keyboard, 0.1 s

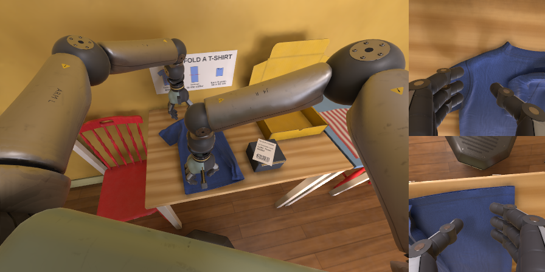R -11 563 251, -1 100 0, -98 -1 -19, 40, tips 0 -30 145, 23 28 147, 0 28 147, -23 28 147. L -115 546 574, 0 100 0, 98 0 18, 40, tips 0 29 145, 23 -28 146, 0 -28 146, -23 -28 146. Base. Head 11 52. Camera 624, 0 79 62, 100 0 0

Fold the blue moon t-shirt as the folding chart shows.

R> a7 f1 s4 L> a11 f2 s10
